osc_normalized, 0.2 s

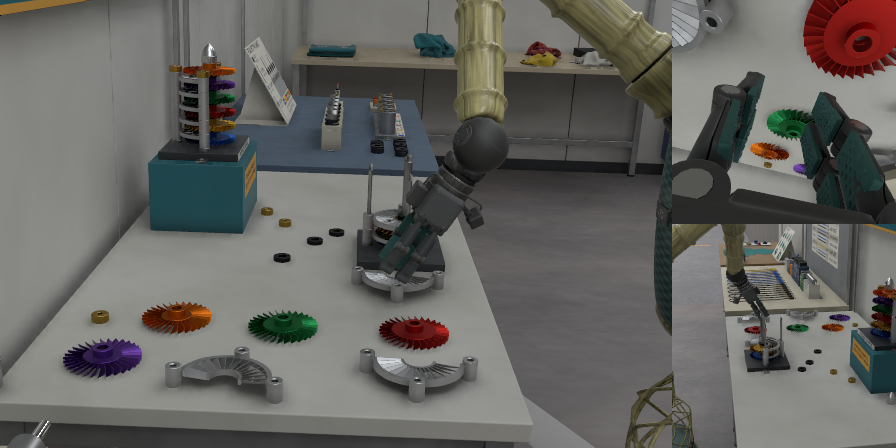R 622 38 105, 52 1 -86, -5 100 -1, 45. Base. Camera 637 1351 579, 6 -95 -30, -100 -8 3

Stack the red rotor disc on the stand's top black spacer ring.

[-0.099, 0.209, -0.103, 0.004, -0.153, -0.006, 0.20, 0.000, 0.000, 0.000]
